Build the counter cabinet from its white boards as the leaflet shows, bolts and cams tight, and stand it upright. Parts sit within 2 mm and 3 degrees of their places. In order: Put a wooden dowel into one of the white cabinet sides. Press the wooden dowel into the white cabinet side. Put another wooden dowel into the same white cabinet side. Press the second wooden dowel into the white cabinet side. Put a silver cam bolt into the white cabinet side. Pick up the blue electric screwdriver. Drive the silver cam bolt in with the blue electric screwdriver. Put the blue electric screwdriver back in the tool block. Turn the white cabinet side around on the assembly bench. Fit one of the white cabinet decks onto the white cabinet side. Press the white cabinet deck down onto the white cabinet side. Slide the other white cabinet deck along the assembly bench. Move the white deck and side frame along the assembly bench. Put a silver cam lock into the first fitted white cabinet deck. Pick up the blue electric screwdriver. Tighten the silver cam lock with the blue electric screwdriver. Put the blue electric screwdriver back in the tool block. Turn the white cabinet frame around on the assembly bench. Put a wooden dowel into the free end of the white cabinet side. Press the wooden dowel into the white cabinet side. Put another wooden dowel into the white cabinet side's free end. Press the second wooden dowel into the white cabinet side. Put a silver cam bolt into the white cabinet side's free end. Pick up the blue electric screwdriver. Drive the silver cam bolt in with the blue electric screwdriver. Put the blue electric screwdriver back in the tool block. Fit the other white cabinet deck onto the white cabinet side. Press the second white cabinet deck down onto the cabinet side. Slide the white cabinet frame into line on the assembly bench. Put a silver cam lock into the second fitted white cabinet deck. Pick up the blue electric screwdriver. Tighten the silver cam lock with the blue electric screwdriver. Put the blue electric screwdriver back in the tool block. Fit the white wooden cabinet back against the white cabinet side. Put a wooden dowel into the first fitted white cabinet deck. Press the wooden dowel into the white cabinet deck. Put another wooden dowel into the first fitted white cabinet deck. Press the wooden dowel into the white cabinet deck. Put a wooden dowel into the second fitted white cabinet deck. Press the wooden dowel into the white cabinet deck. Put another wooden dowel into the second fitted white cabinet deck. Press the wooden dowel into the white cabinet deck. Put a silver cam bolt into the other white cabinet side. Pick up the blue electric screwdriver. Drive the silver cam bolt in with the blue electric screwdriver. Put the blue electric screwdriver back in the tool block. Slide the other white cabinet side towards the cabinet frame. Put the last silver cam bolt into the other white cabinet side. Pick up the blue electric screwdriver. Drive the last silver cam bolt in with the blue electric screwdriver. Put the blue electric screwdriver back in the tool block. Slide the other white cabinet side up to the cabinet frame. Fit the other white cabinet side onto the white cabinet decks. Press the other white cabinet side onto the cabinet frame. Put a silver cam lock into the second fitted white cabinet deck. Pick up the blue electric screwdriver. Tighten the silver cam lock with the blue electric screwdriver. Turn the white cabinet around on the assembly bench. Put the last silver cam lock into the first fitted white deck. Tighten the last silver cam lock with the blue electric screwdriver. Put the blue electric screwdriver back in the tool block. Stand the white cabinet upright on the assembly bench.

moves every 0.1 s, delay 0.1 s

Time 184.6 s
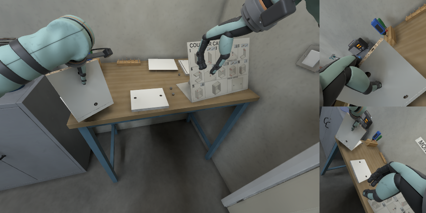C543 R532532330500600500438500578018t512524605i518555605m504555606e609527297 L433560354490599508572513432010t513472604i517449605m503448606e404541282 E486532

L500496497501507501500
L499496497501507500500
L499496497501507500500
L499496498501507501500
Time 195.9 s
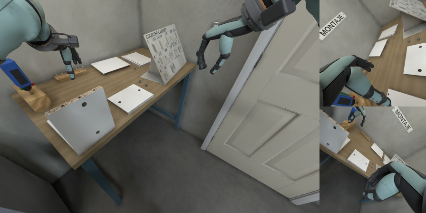C543 R532532330500600500438500578018t512524605i518555605m504555606e608527297 L432549354497599512524512404081t513509604i520414605m505413606e395545277 E486532

hold
Lm500499500
Lt500494501i500499500m500502500
L495499498500495500500t500488501i500505500m500508500
L488501498499488499500t500484501i500510500m500512500
L477510499499482499500t500487500m500512500
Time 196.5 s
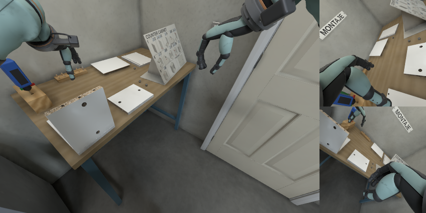C543 R532532330500600500438500578018t512524605i518555605m504555606e608527297 L430549353496599512529512405074t513503604i520418606m506415605e395544277 E486532

L465522499499477499500t500488500i500509499m500512500
L458531498499476498500t500487500i500510500m500512500
L457534498499477498500t500491500i500511500m500512500
L458535498499478499500t500494500i500512500m500512500
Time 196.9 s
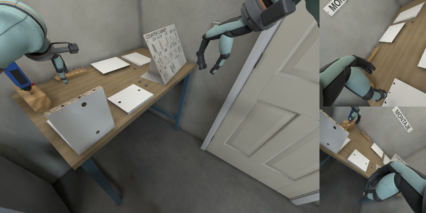C543 R532532330500600500438500578018t512524605i518555605m504555606e608527297 L415560353496600508559509420045t513488605i520430606m506430605e391548273 E486532

L459536498499479499500t500496500i500507500m500505500
L460537498498479499500i500506500m500505500
L461537499498479499500t500497500m500503500
L463539499499479499500t500500499i500502500m500501500
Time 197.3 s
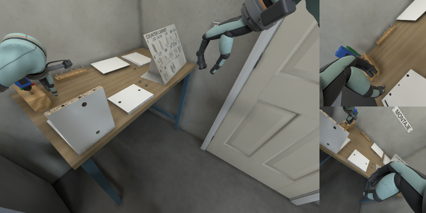C543 R532532330500600500438500578018t512524605i518555605m504555606e608527297 L397577353496600504582506443031t513483605i520440606m505439605e389554271 E486532

L465540498499478499500t501491499i500506499m500505499
L472535498499481500500t499500500i500501500m500501500
L483528499499485500500t500490498i500505498m500505498
L492516499500491500500t499502500i500498500m500499500
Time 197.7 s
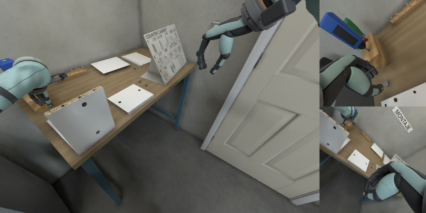C543 R532532330500600500438500578018t512524605i518555605m504555606e609527297 L383594353497600501595503470023t513479604i520444605m505442605e391559272 E486532

hold
L500499498t500504501m500498501
hold
hold
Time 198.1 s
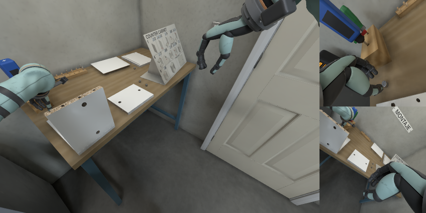C543 R532532330500600500438500578018t512524605i518555605m504555606e608527297 L382597353497600501597503475025t512479604i520442605m505442605e391560272 E486532

L500504499500499500500
L501512499
L501514499
L501511499
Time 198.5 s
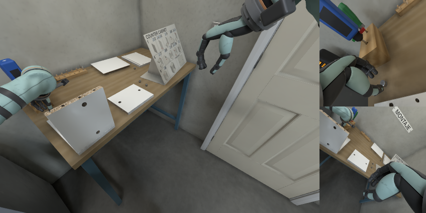C543 R532532330500600500438500578018t512524605i518555605m504555606e608527297 L382600353497600501597503476026t513480604i520442605m505441605e392562273 E486532

L501507498
L500504498
hold
L501499499
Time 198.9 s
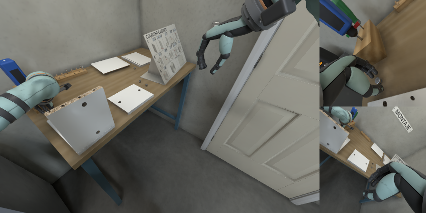C543 R532532330500600500438500578018t512524605i518555605m504555606e608527297 L382604353497600501597503476026t513480604i520442605m505441605e392564272 E486532

hold
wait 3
Lt500496500i500504500m500504500
hold
L500499498t500496500i500504500m500505500
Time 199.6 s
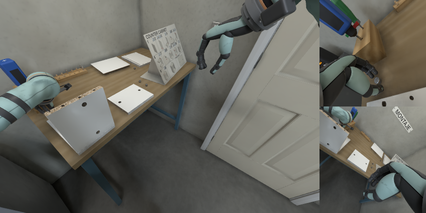C543 R532532330500600500438500578018t512524605i518555605m504555606e608527297 L382604353497600501597503475023t513478604i520444605m505443605e392564272 E486532

Lt500496500i500505500m500505500
Lm500505500
L500498499t500497500i500505500m500505500
Lt500497500i500505500m500505500
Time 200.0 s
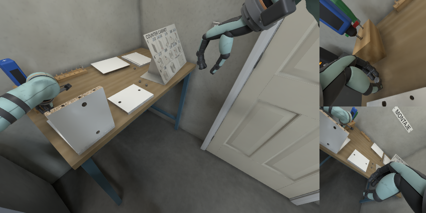C543 R532532330500600500438500578018t512524605i518555605m504555606e608527297 L382604353497600501597503476013t513474604i520449605m505449605e392564272 E486532

Lt500496500i500505500m500505500
Lt500501500i500505500m500505500
Lt500498499i500501499m500501499
Lt500494498i499502499m500502498
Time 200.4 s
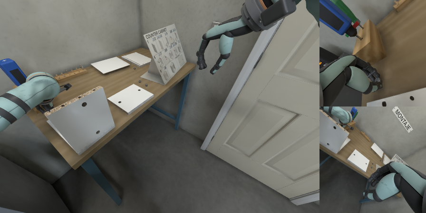C543 R532532330500600500438500578018t512524605i518555605m504555606e608527297 L382604353497600501597503475009t513474605i520453606m506453606e392564272 E486532

Li499500499m500501499
Lt501492498i499502499
L500498498t501494499m500502499
Lm499503499
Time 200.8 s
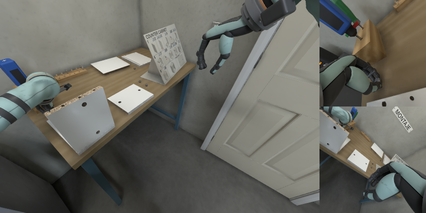C543 R532532330500600500438500578018t512524605i518555605m504555606e608527297 L382604353497600501597503475008t513472604i520452605m506452605e392564272 E486532

Lt500495499
hold
hold
hold
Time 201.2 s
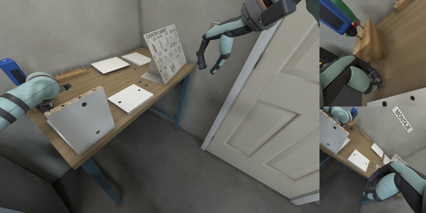C543 R532532330500600500438500578018t512524605i518555605m504555606e608527297 L382604353497600501597503476008t513472604i520452605m505452605e392564272 E486532

hold
L500495499
L500490499
L501486498
L501485498
L500489499
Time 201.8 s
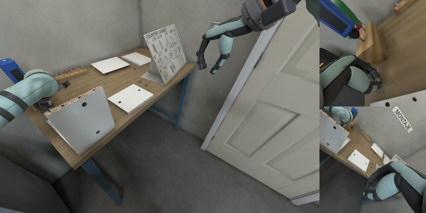C543 R532532330500600500438500578018t512524605i518555605m504555606e608527297 L382600353497600501597503475008t513472604i520452605m505452605e392562272 E486532

hold
hold
hold
L502485498500503500500
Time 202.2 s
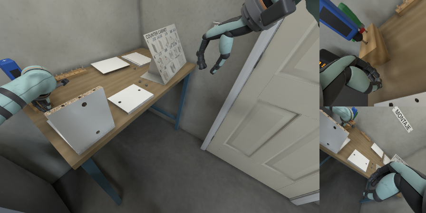C543 R532532330500600500438500578018t512524605i518555605m504555606e608527297 L382598353497600501597503476008t513472604i520452605m505452605e392561273 E486532

L505469497500506500500
L509455497500510500500
L514447496500514500500
L520444495499517500500
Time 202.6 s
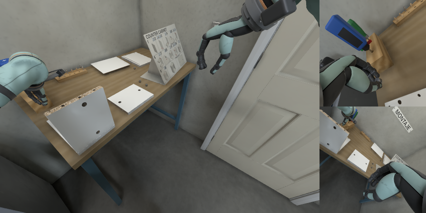C543 R532532330500600500438500578018t512524605i518555605m504555606e609527297 L386581352497600501592504461008t513472604i520452605m505452605e390554271 E486532

L525445494499519500500
L529448493500520501500
L533450492501522502500
L536452491502524503500
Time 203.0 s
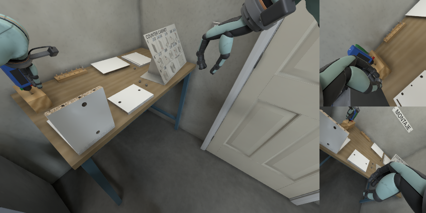C543 R532532330500600500438500578018t512524605i518555605m504555606e608527297 L398558350495600503576506435008t513472604i520452605m505452605e389545271 E486532

L539456489503525503500
L541459487503526504500t499494499
L543462486504526506500
L545468485506526507500
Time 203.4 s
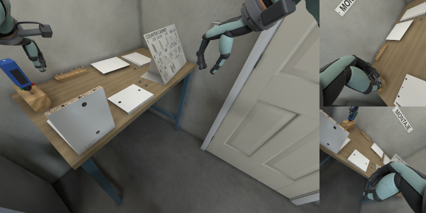C543 R532532330500600500438500578018t512524605i518555605m504555606e608527297 L416541345490599511545514412008t512472605i520452605m505452605e389539271 E486532

L545474484507526508500
L544480483508526510500
L544486482508525511500
L544494481509523512500e507512509
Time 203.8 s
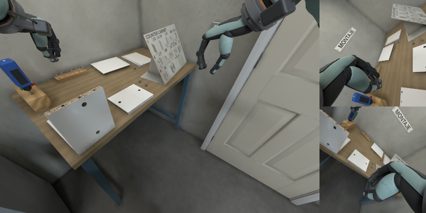C543 R532532330500600500438500578018t512524605i518555605m504555606e608527297 L435532339482594528505529404008t512472605i520452605m505452606e391538272 E486532

L543500480510522514500e508516510
L541507479511521516500e508517509
L539514478511519517500e507518508
L535522477510517519500e510521509
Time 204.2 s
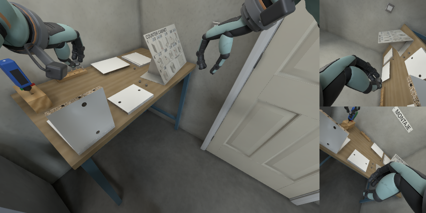C543 R532532330500600500438500578018t512524605i518555605m504555606e608527297 L453534331472582550467541415008t512472605i520452605m505452606e394544276 E486532

L532529477510515521500e509522508
L528536479509512523500e510521508
L524540480508510525500e512521508
L519544481506508526500
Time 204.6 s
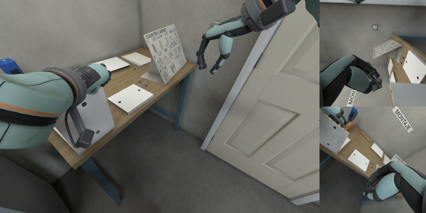C543 R532532330500600500438500578018t512524605i518555605m504555606e608527297 L465549322458561567438535429008t512472605i520452605m505452606e399553280 E486532

L514548482504506527500
L508550485502504527500
L503549488500502528500
L497548491497500528500e510520501
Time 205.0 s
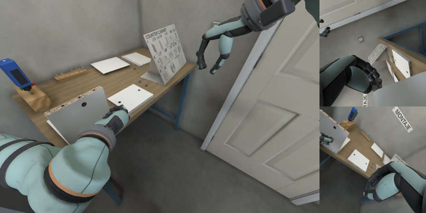C543 R532532330500600500438500578018t512524605i518555605m504555606e608527297 L468570317442536573424508435008t512472605i520452605m505452606e405564282 E486532

L493547494495498527500e508517500
L488544498493497527500e505514499
L484539502492496527500e502509498
L478533507490495526500e499501499
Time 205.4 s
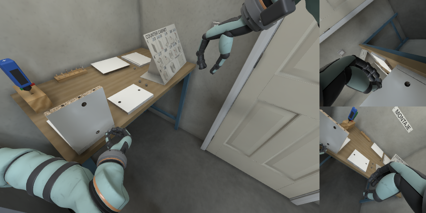C543 R532532330500600500438500578018t512524605i518555605m504555606e608527297 L463590316428515568431472433008t512472605i520452605m505452606e407571281 E486532

L474526510489494524500e496494500
L475516512489495519500
L480507511491496514500
L489502506495497507500
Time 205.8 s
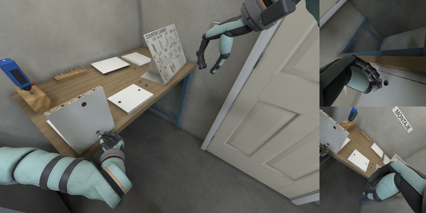C543 R532532330500600500438500578018t512524605i518555605m504555606e608527297 L453598321421501561449443435008t512472605i520452605m505452606e405568281 E486532

L496499501
hold
hold
L499499498500500500500
L498500499
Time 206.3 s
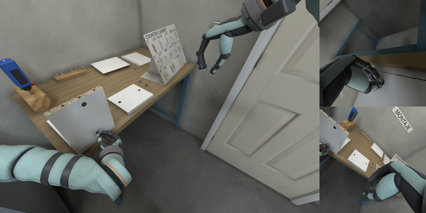C543 R532532330500600500438500578018t512524605i518555605m504555606e608527297 L451598322420501560451441436008t512472605i520452605m505452606e405567281 E486532

L497500499
L497499500
L497498500
L497498500
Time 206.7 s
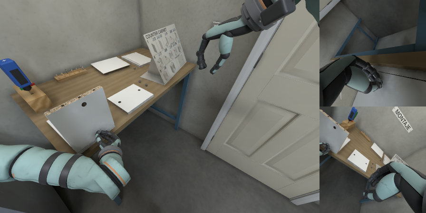C543 R532532330500600500438500578018t512524605i518555605m504555606e608527297 L450598322420501560451441436008t512472605i520452605m505452606e404566281 E486532

L498498500
L498499500
L498499500
L498498500
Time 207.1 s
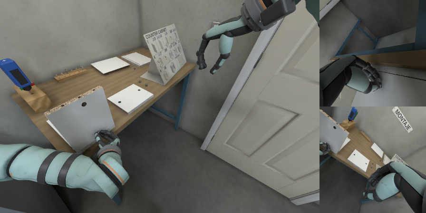C543 R532532330500600500438500578018t512524605i518555605m504555606e608527297 L450598323420501560451441436008t512472605i520452605m505452606e404565281 E486532

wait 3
Lt500497499i500501500m500502499
Lt500501500i500501500m500501500
Li500499500m500499500
Lt500502500i500498500m500498500
Lt500502500i500497500m500497500
Lt500503500i500497500m500497500
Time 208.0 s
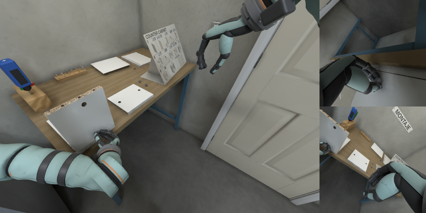C543 R532532330500600500438500578018t512524605i518555605m504555606e608527297 L449598323420501560451441436011t512474605i520450605m505450606e403565281 E486532

Lt500509500i500492500m500491500
hold
Lt501508499i500494500
Lt501505499
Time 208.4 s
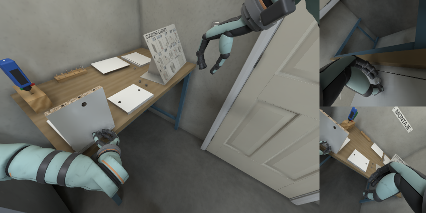C543 R532532330500600500438500578018t512524605i518555605m504555606e608527297 L449598323420501560451441436027t512482605i520443605m505442606e403565281 E486532

Lt501500500
Lt500497500
hold
hold
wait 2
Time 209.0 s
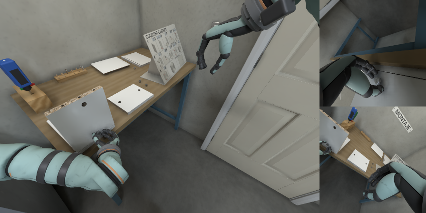C543 R532532330500600500438500578018t512524605i518555605m504555606e608527297 L449598323420501560451441436027t513481604i520442605m505441606e403565281 E486532

L503499496
L510499491
L515498488
L516498487
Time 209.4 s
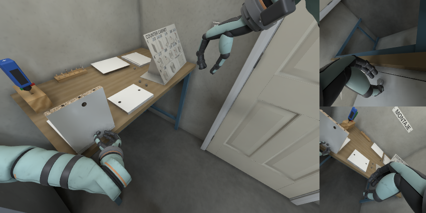C543 R532532330500600500438500578018t512524605i518555605m504555606e608527297 L453598320420501560451441436026t513480604i520442605m505441606e406570281 E486532

L512499490
L506499494e506505501
Le502497502
hold
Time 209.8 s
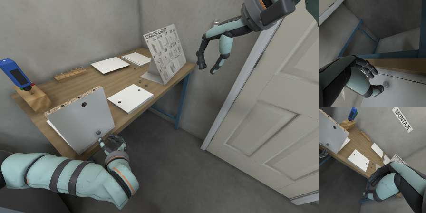C543 R532532330500600500438500578018t512524605i518555605m504555606e608527297 L456598318420501560451441436026t513480604i520442605m505441606e409575281 E486532

hold
B500499501
B500497506
B501493512
B501489518
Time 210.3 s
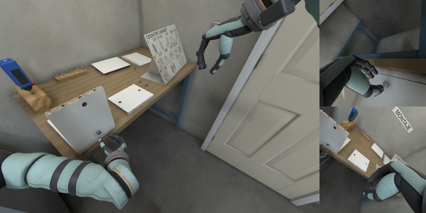C543 R532532330500600500438500578018t512524605i518555605m504555606e608527298 L457598318420501560451441436026t513480604i520442605m505441606e409575281 E486532

B502485523
B502482529
B502479535
B503475541
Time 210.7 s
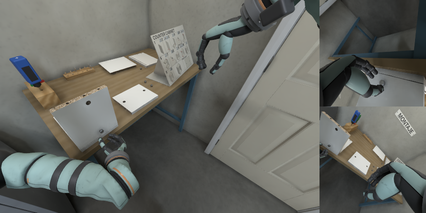C543 R532532330500600500438500578018t512524605i518555605m504555606e608527299 L456598318420501560451441436026t513480604i520442605m505441606e409575280 E486532

B504472547
B504469552
B505466556
B506464560
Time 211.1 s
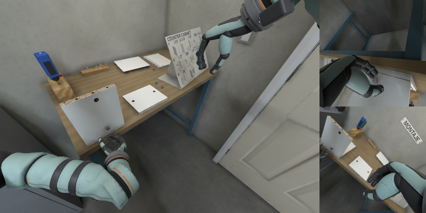C543 R532532330500600500438500578018t512524605i518555605m504555606e608527301 L456598318420501560451441436026t513480604i520442605m505441606e410575280 E486532

B506461565
B506459569
B506457572
B507455575
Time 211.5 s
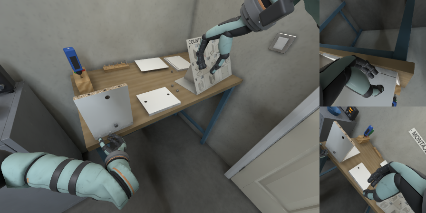C543 R532532330500600500438500578018t512524605i518555605m504555606e608527301 L456598318420501560451441436026t513480604i520442605m505441606e409575279 E486532

B508453578
B508452580
B508451582
B508450583
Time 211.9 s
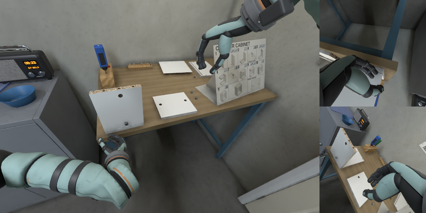C543 R532532330500600500438500578018t512524605i518555605m504555606e608527302 L456598318420501560451441436026t513480604i520442605m505441606e409575279 E486532

B508449584
B508449584
B509449585
B509450584
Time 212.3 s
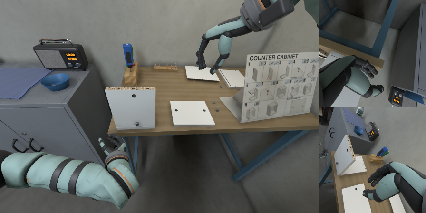C543 R532532330500600500438500578018t512524605i518555605m504555606e608527302 L456598318420501560451441436026t513480604i520442605m505441606e409575279 E486532

B508450583
B508451582
B508452580
B508453578
